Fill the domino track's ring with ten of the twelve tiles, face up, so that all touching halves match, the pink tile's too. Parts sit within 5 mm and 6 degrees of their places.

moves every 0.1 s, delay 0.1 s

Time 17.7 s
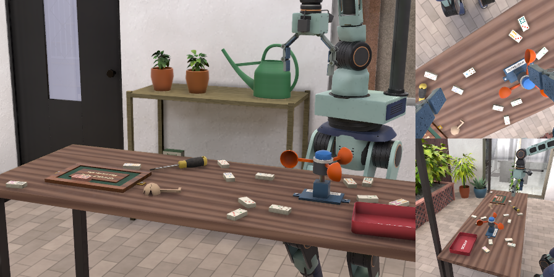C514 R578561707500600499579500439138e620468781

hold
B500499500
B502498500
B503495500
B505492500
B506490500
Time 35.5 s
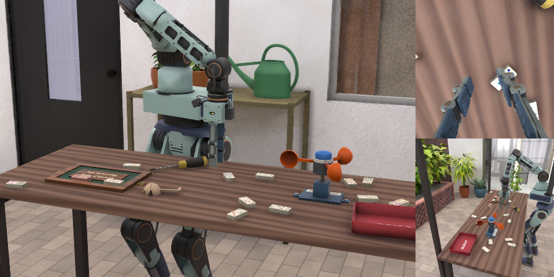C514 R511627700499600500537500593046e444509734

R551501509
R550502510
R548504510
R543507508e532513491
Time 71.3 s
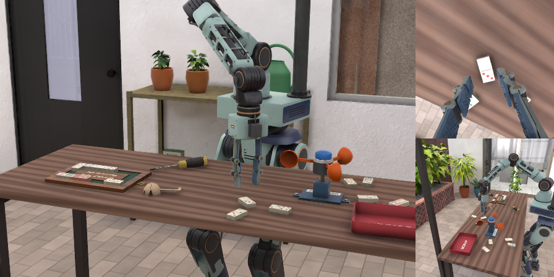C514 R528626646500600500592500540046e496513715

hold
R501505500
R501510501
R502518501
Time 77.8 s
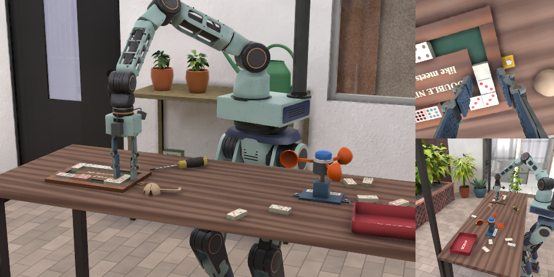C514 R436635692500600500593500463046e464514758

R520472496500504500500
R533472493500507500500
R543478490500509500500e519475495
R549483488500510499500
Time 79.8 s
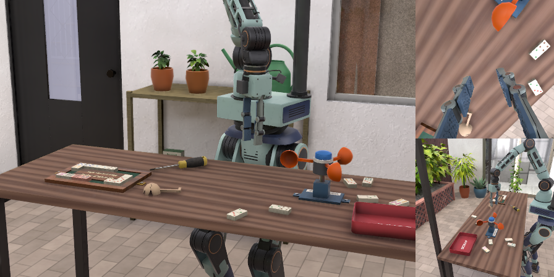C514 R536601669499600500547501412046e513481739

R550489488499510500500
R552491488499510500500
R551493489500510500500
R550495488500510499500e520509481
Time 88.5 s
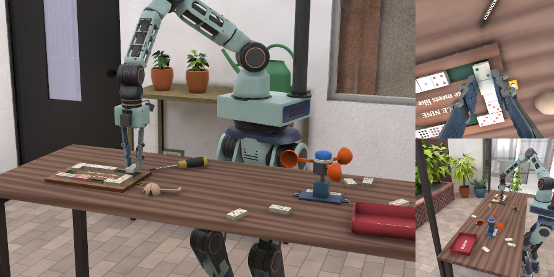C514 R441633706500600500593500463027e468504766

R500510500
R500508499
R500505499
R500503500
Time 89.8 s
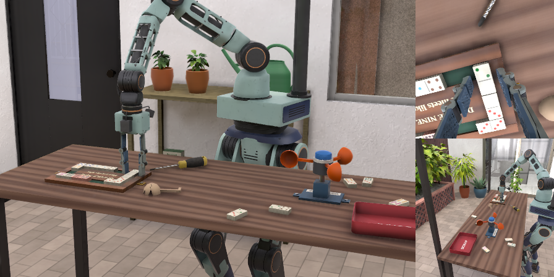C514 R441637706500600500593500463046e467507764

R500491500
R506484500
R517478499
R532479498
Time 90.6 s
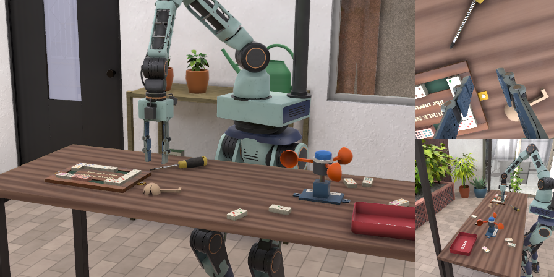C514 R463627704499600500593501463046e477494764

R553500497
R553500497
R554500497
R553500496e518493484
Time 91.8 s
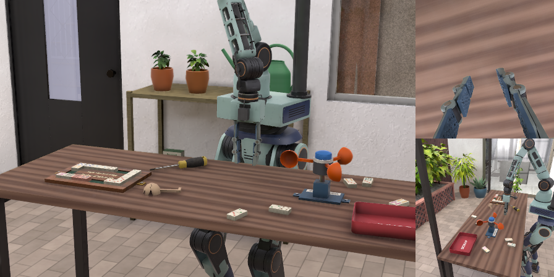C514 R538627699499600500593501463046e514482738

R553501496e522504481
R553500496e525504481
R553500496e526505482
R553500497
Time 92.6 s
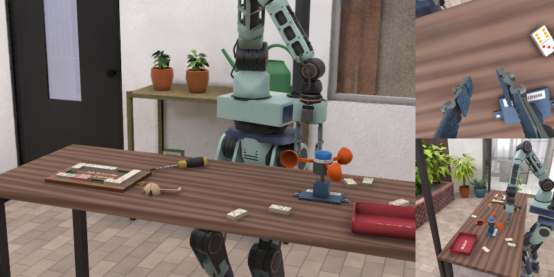C514 R582627696500600500593500463046e535486724

R553500496e528514485
R554501496e528516485
R554502496e531517487
R551504496e531518489
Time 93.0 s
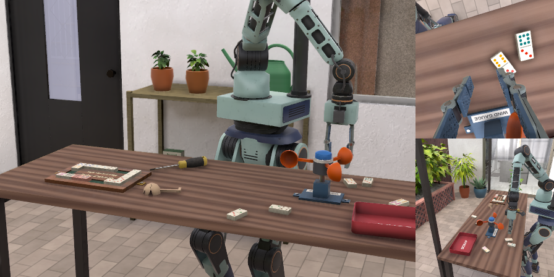C514 R606627694500600500593500463046e548493717

R548507497e531520490
R538511497e526519492
R525514498e520516493
R514512499e512511495
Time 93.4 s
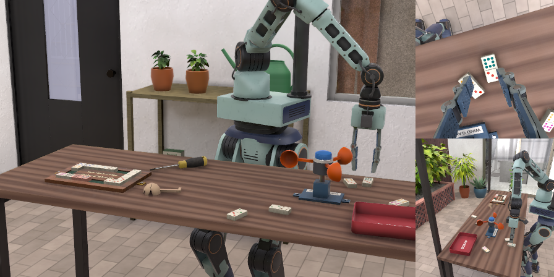C514 R626632693500600501593501463046e564503712

R505507499e505505498
R501503500e501502499
R500501500
hold
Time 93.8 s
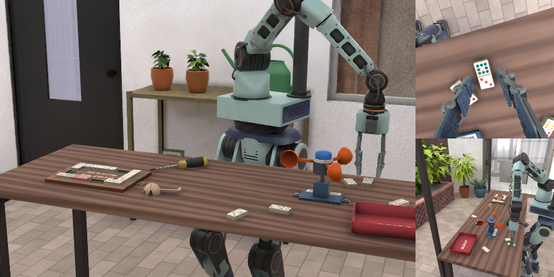C514 R628634693500600500593500463046e565505711

hold
R499507500
R499513501
R500513501
R500510500
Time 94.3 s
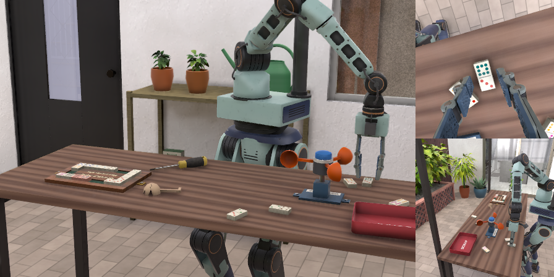C514 R627637693500600500593500463046e566506710

R500505499
hold
hold
hold
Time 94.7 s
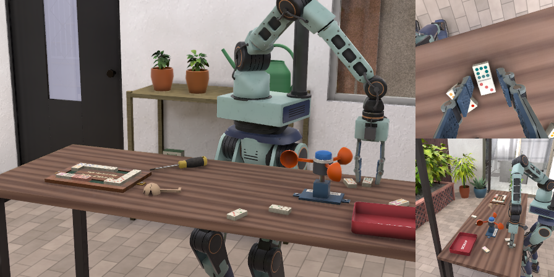C514 R627639693500600500593500463046e567508710

R500500500500500500460
R500500500500500500460
R500500500500500500460
R500500500500500500466
hold
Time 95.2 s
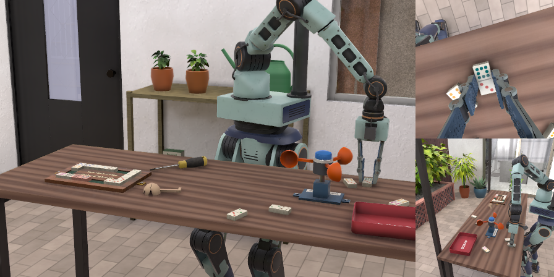C514 R627639693500600500593500463027e567507710

hold
R500497500
R500491500
R494482500
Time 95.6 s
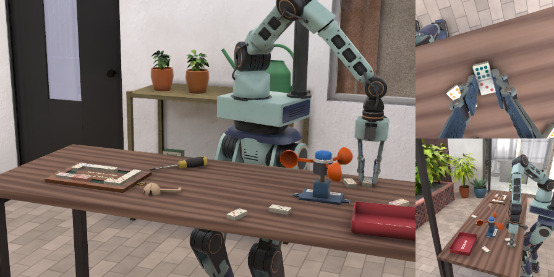C514 R627639693500600500593500463027e567507710

R485473500500497501500
R472473500500494500500
R458481499500491500500e463480507
R449490499501489500500
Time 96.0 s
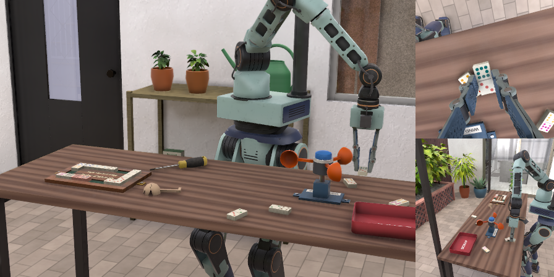C514 R621629693500600499594500467027e560499714

R447496499501489501500
R446499499501489501500
R445500499501488500500
R446500499500488500500
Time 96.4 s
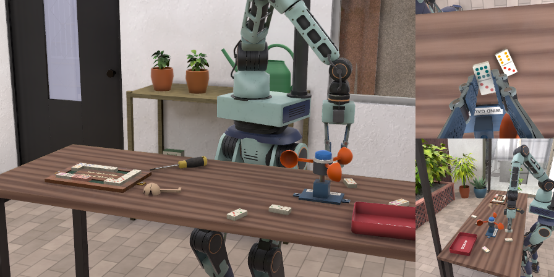C514 R598626692500600500599500484027e542492717

R446500499500489501500e463494512
R447500499500489501500
R447500499501489500500
R446500499500488501500
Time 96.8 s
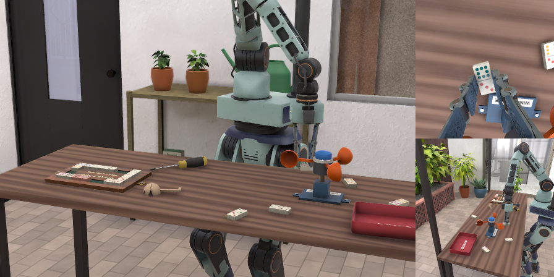C514 R573626692501600500600499501027e526489723

R445500499500488501500
R446500499500488501500
R447500499500489500500e465502518
R447500499500489500500e465504519
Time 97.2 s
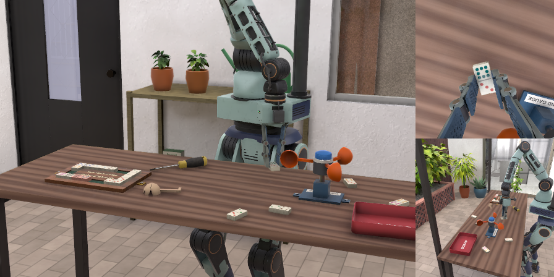C514 R549626691500600500598500520027e511488731

R446500499500488500500e467505520
R446500499500488501500e470505521
R447500499500488501500e472507521
R447500499500488501500e473509521
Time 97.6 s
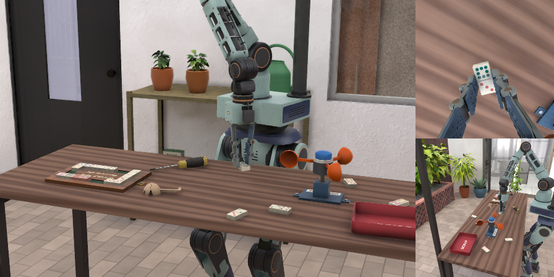C514 R525626691501600500593499537027e495490741

R446500498500489501500
R445500499500488500500
R447500499500488500500
R447500499500489501500
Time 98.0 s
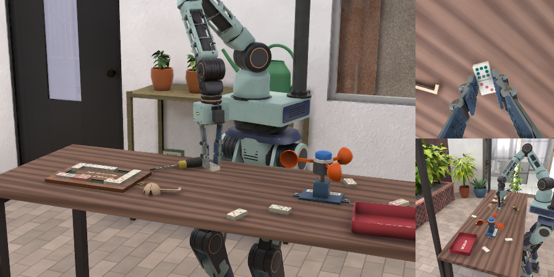C514 R501626691501600500585499553027e482495751

R446500498500488501500
R446500498500488501500e479517517
R446500499500488501500e479519516
R446500499499488501500
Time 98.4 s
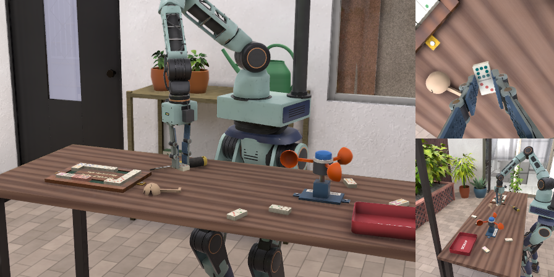C514 R477626690501600500574499567027e472502759

R447500498499489501500
R446500498500489501500
R445500498500488501500
R446501498500488501500e485525505
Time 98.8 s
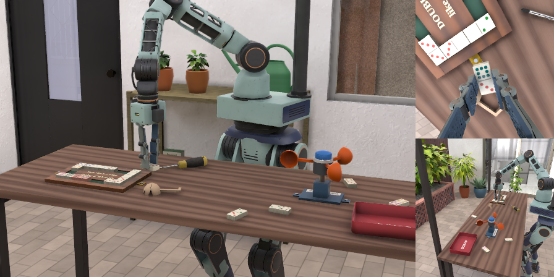C514 R453626690501600500561499579027e465510764

R446501499500488501500
R448503499500489501500
R451505498499489501500
R460508498499491501500
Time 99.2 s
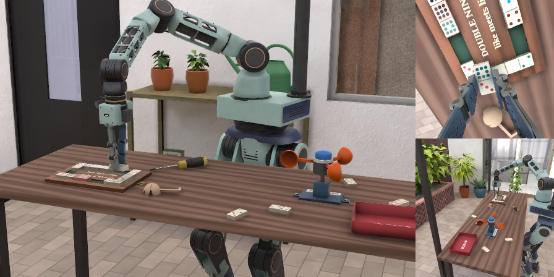C514 R429627690501600501546499589027e459522764

R472510499500494501500
R484510499500496501500
R493507499
R498503499
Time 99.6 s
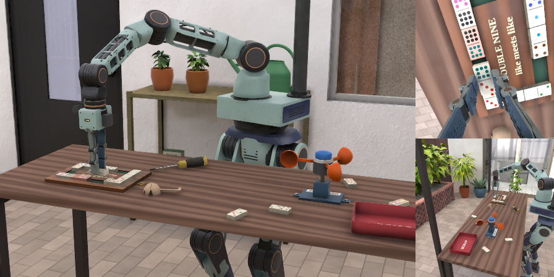C514 R416631690501600500537500593027e456531761

hold
hold
hold
R500503500
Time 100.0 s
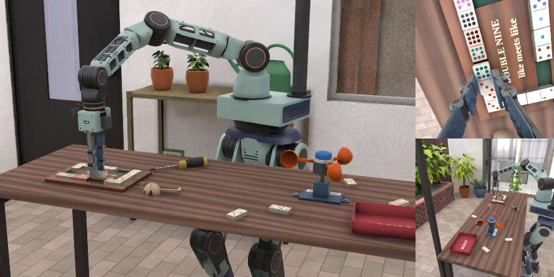C514 R415632689500600500537500593027e456531761

R500508499
R500510499
R500510500
R500508500
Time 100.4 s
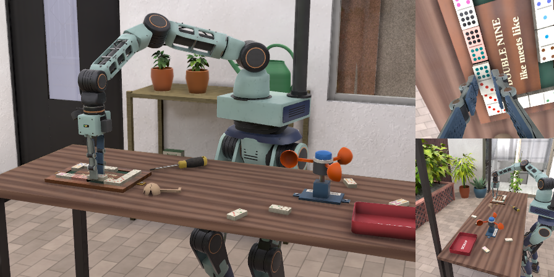C514 R415636689500600500537500593027e456533760

R500506500
R500503500
R500501500
hold
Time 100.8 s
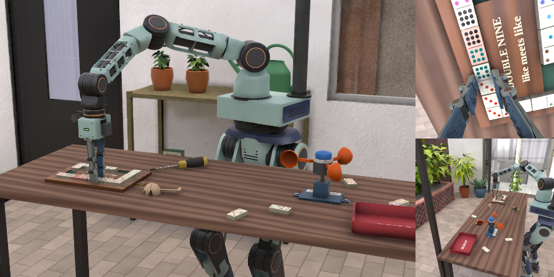C514 R415637689500600500537500593027e456534760

hold
R500500500500500500519
hold
hold
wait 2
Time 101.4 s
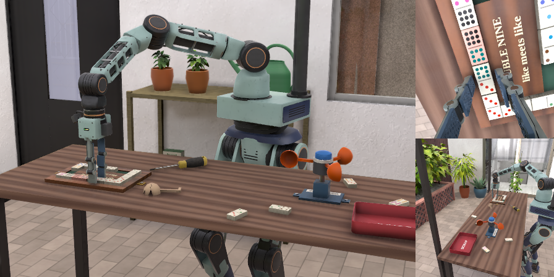C514 R415637689500600500537500593046e456534760

hold
R500497500
R500492500
R506484498e502491504
R515477494500501500500e504485502
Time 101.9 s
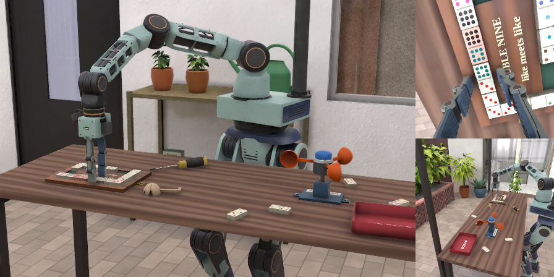C514 R415636689500600500537500593046e456533760

R527478489e506481499
R540485483e508480494
R547494481501501500500e509483490
R549498480e509487487
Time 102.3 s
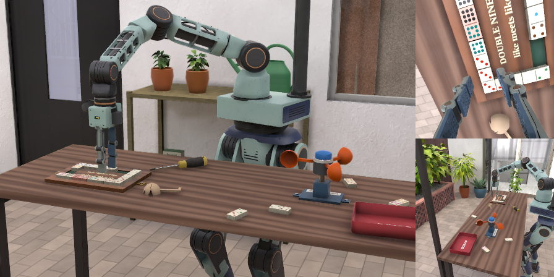C514 R426627684500600500538500593046e458525760

R549499480500501499500
R549500480500502499500
R549500480
R549500479500501500500e511493482
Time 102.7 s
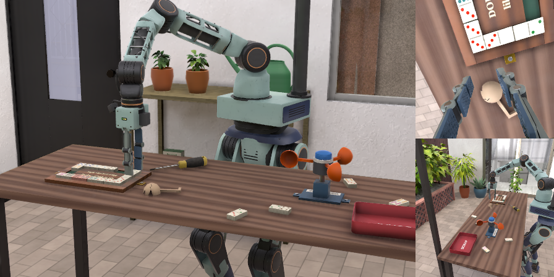C514 R448627676500600500540500592046e463520754

R548500481
R548500481500501499500
R549500480
R548500480499501500500e514498477
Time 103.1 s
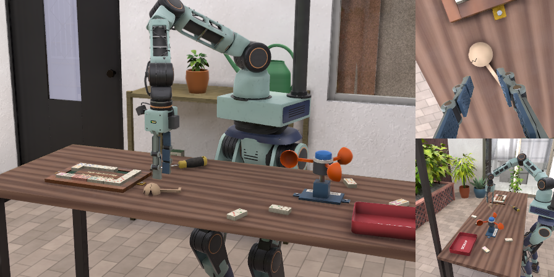C514 R470627666500600500541500591046e469516744

R549500480500501500500
R549500480500502499500
R549500479
R548500480500501500500e519503475
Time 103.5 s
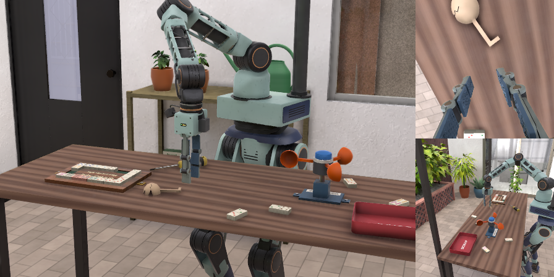C514 R494627656500600500543500590046e478515730

R548500480500501500500
R548500480
R548500480499501500500
R548500480
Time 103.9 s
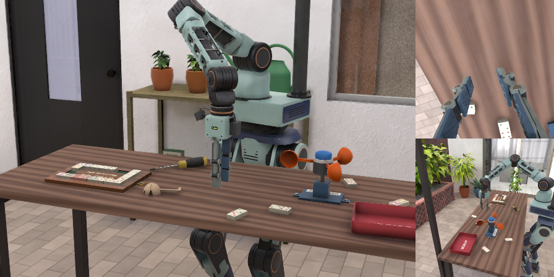C514 R513627648500600501544499590046e486517721

R548501480500501500500e525510476
R548502480500502499500
R547505481
R542507483499501500500
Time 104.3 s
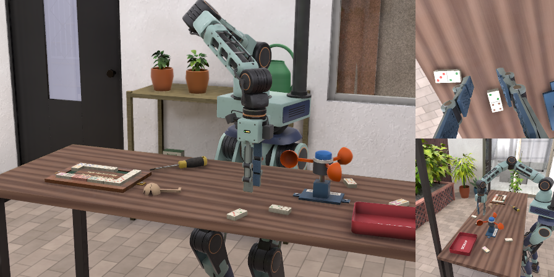C514 R535627639500600501546499589046e498521710

R534511486
R522513490
R512512495
R504507498
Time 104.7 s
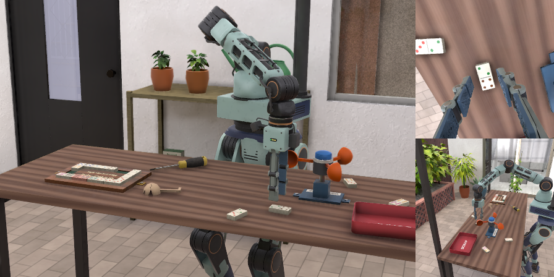C514 R550632633500600501547500588046e509526702

R501504500
hold
hold
hold
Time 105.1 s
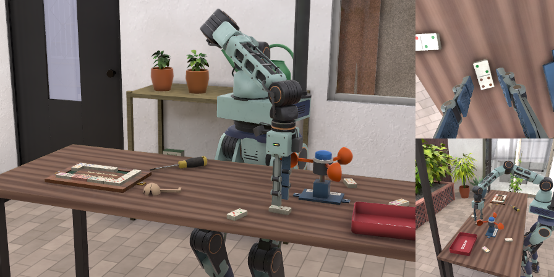C514 R551634633500600500547500588046e510527701

R500506500
R500512500e499509497
R500513499e499510497
R500509500e499507498
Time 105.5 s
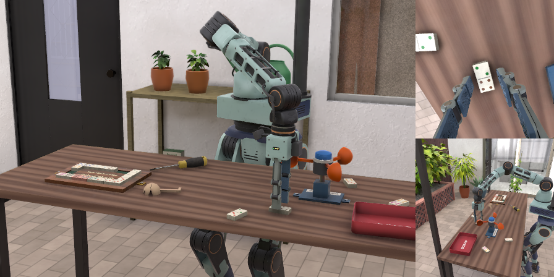C514 R551637633500600500547500588046e509529701

R500505500e500503499
hold
R500500500
hold
R500500500500500500460
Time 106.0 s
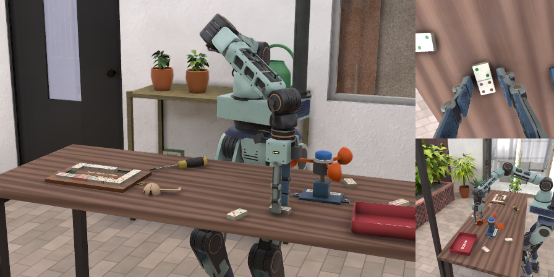C514 R551639633500600500547500588046e509531700

R500500500500500500460
R500500500500500500460
R500500500500500500465
hold
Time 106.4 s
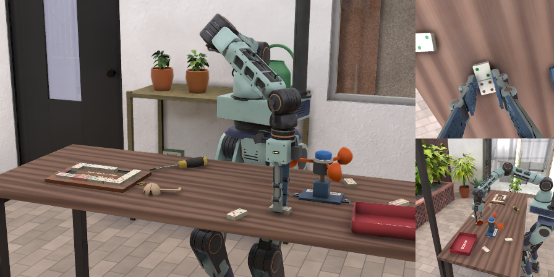C514 R551639632500600500547500588027e509531700

hold
R500499500
R500494500
R498488501500501500500
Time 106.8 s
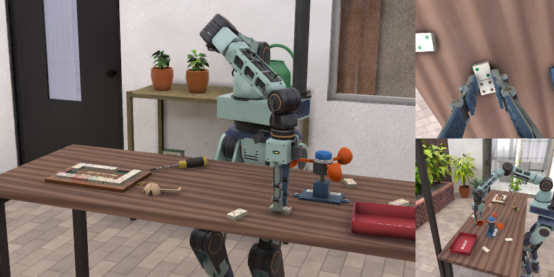C514 R551638632500600500547500588027e509530700

R493479505500505500500
R486473510500511500500
R474475518500519500500
R463484525501527500500e477474524
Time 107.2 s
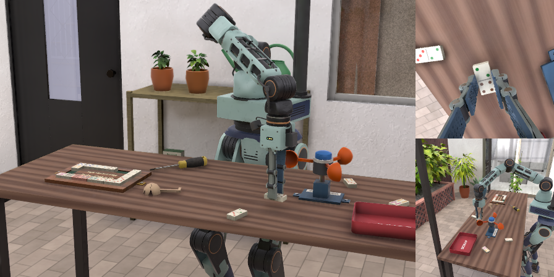C514 R544628637500600499561501579027e505520706

R457492529501531500500e475477526
R457497529501531500500
R458499529501531500500
R457500529501532500500
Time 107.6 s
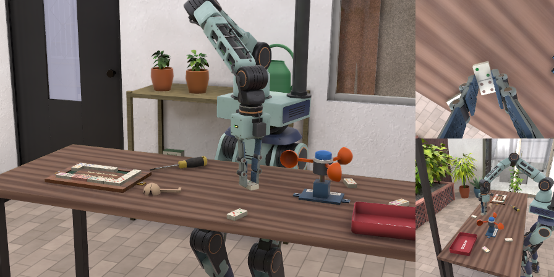C514 R528626648500600500588500548027e497512715

R456500530500532500500
R458500529500531500500e486484526
R457500529501531500500e487486526
R457500529501531500500e491487524
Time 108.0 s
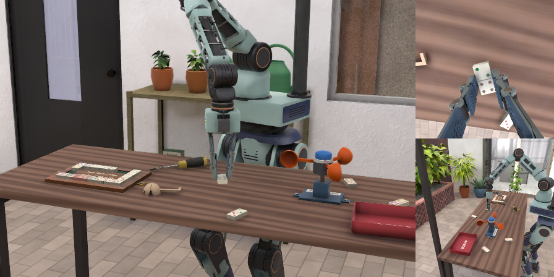C514 R509626661500600499600500501027e491503728

R457500529501532501500e493486524
R457499529501532501500e493488523
R457499529500531500500
R458500529500531500500
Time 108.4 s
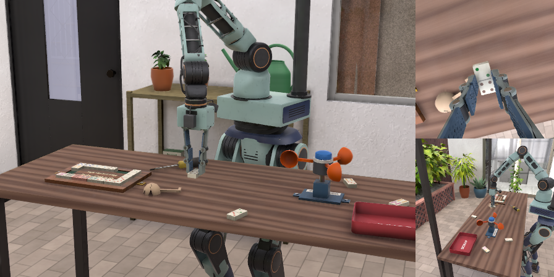C514 R490626674500600500589500454027e487498738

R458500529501531501500
R458500528501531501500
R458500528500531501500
R456500530500531501500e491498519
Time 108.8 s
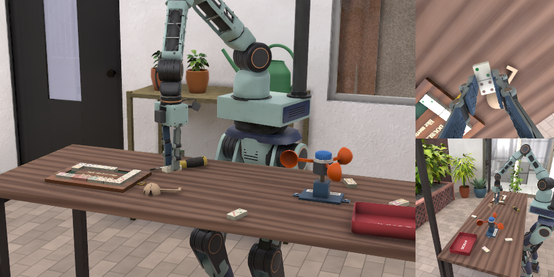C514 R468626689500600500552500414027e485494748

R457499529500531500500e490500518
R457500529500532500500e492500515
R458501529500531501500
R457502529500531501500
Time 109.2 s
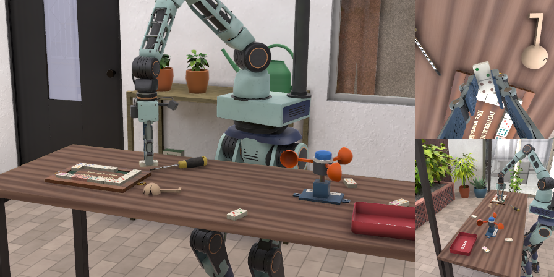C514 R452626700500600500512500401027e481494754

R461504526500528501500
R466507523501525501500
R475510517501518501500
R484511511500512501500
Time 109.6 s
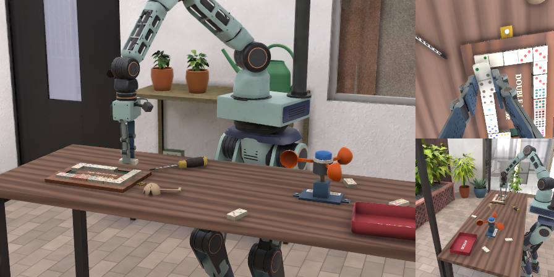C514 R436629711500600500471500404027e477496758

R492508506500506500500
R498504502
R500501500500500500500
hold
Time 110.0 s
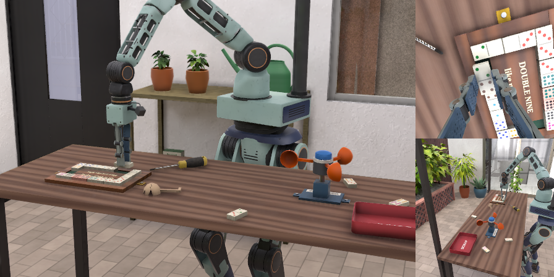C514 R432632714500600500463500407027e475499758

hold
R500504499
R500508498
R500510499
R500510500
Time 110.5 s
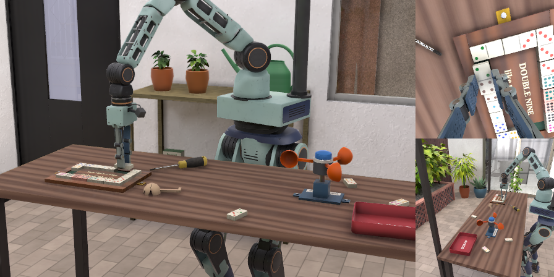C514 R432633713500600500463500407027e474500757

R500508500
R500506500
R500503500
hold
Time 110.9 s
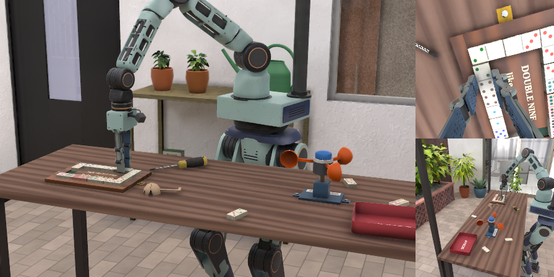C514 R432637713500600500463500407027e473502756

hold
R500500500500500500519
hold
hold
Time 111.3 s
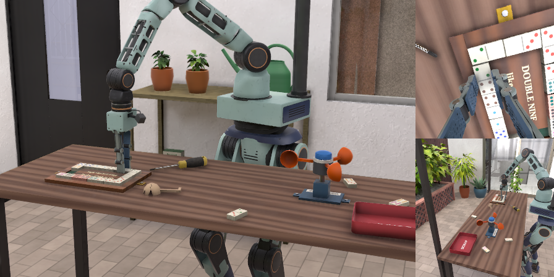C514 R432637713500600500463500407029e473502756

hold
R501499500
R501494500e500498505
R502488499
